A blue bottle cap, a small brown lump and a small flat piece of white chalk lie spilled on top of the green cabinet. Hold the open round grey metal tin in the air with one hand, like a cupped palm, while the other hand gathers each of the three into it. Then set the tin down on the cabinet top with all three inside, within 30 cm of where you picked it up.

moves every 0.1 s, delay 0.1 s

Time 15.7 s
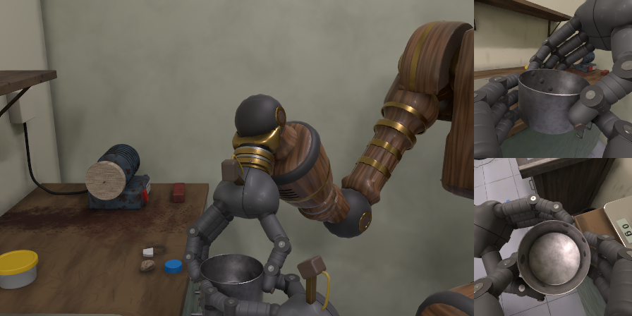C516 R501578390482577438404500528079t500452645i523546647m500549647r477545647e558591470 L502582387426497568568500574078t500548645i523453647m500452647r477459647e619573390

Rt500497500i500503500m500503500r500504500 Lt500480498
Rt500496500i500504500m500504500r500504500 Lt500481499
Rt500490500i500510500m500509500r500510500 Lt500485499i500511500m500511500r500499501
Rm500506500 Lt500488499i500509500m500510500r500497501
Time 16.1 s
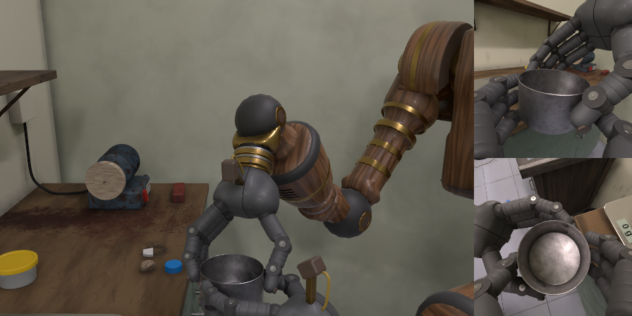C516 R501578390482577439404500528089t500448645i523551647m500554647r477551647e558591470 L502582387426497568568500574077t500547645i523453646m500452646r477464646e619573390

Rm500503500 Lt500490500i500508500m500509500r500496501
Rt500497500 Lt500491500m500508500
Li500508500r500499500
Lt500488499i500509500m500510500r500501499
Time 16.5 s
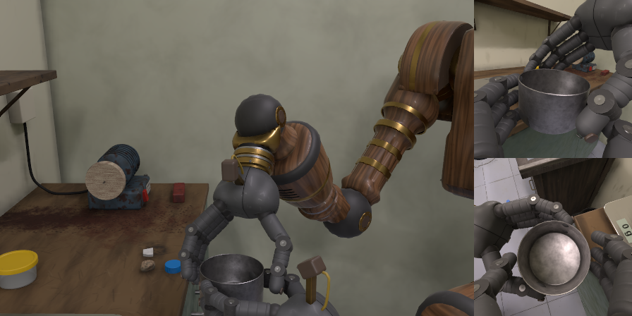C516 R501578390482577439404500528098t500442645i523557647m500557647r477557647e558591470 L502582388426497568568500574078t500548645i523453646m500452646r477461647e619573390

R500498501t500497500i500502500m500502500r500502500 Lt500485499i500510500m500511500r500502500
R501492503t500498500 Li500511500r500502500
R502484507 Lr500501500
R503476511 Lt500486499i500510500
R504472513 Lt500487499m500510500r500499500
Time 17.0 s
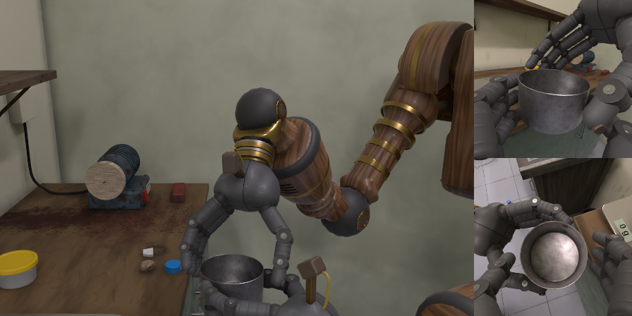C516 R502573392482577438404500528101t500440645i523558647m500559647r477558647e555589471 L502582387426497568568500574078t500547645i523453646m500452646r477463647e619573390

R503476511 Lt500488499i500509500r500498500
R503483507 Lt500489499
R501491503
R500497501 Lm500509500
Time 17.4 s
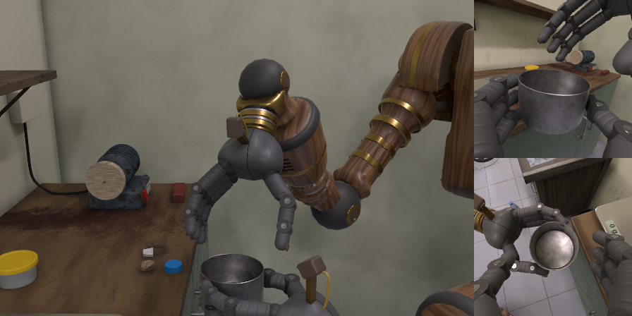C516 R503564396482577438404500528102t500440645i523558647m500559647r477558647e552586471 L502582388426497568568500574078t500547645i523453646m500452646r477461646e619573390

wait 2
Ri500501500r500501500
Rt500497500i500508499m500503500r500508499
Rt500492501i500518496m500507501r500518496
Rt500488500i500531490m500512500r500531490
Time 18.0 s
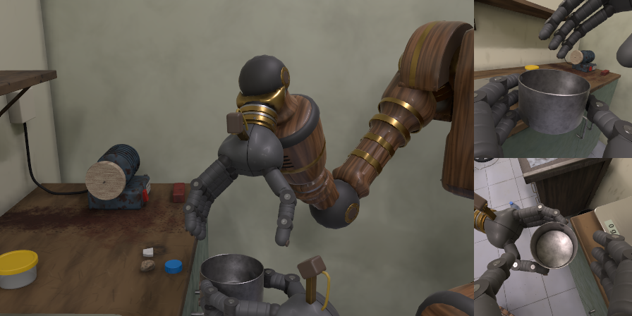C516 R503564396482577439404500528105t500438645i523563647m500561647r477563647e552586471 L502582388426497568568500574078t500547645i523453646m500452646r477461646e619573390

Rt500488500i500531488m500511500r500531488
Rt500492499i500522488m500507499r500523488
Ri500511492
Ri500505496r500506495
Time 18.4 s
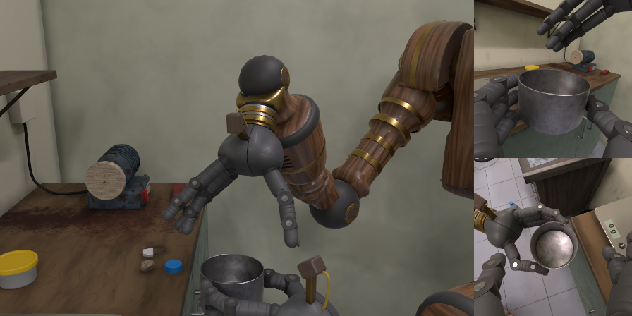C516 R503564396482577439404500528126t500426645i523597634m500573647r477598633e552586471 L502582388426497568568500574078t500547645i523453646m500452646r477461646e619573390

Ri500508493r500504497
R500499502t500504500i500506495m500496500r500505495
R494498511t500512500m500488500r500503497
R486499521501499500500t500512500m500488500
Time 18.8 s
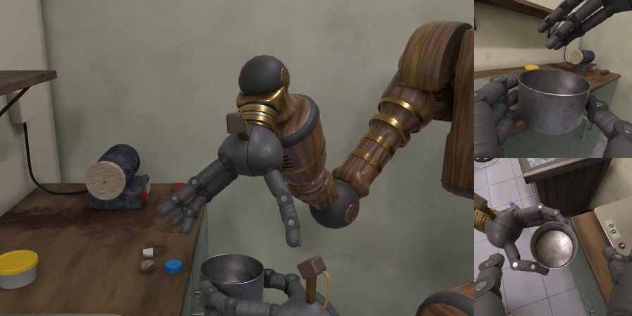C516 R503564397482577438404500528126t500427645i523602630m500570647r477601631e550586473 L502582387426497568568500574078t500547645i523453646m500452646r477461646e619573390

R477505533504497500500t500510500m500489500
R472513542508495500500t500508500m500489500
R470518545510494499500t500506500m500489500
R469520545510494499500t500506500m500489500
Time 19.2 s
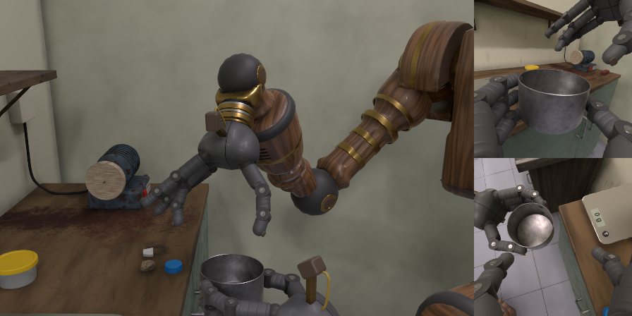C516 R492568412485582444403498523097t500440646i523603629m500555647r477602629e540582490 L502582388426497568568500574078t500547645i523453646m500452646r477461646e619573390

R469521545511493500500t500506499m500489496
R469522545511493500500t500507499m500488492
R469522545511493499500t500508499m500487486
R470522545512493499500t500509499m500488488
